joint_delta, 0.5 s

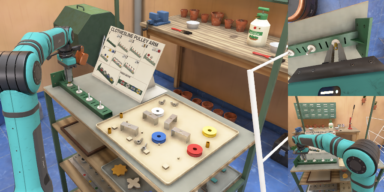R joints -55 4 97 0 79 51, 429 521 66, 0 0 -100, -7 100 0, 13. Camera -21 -685 667, 53 69 -49, 80 -61 2

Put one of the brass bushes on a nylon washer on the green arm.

R500501512500486500487
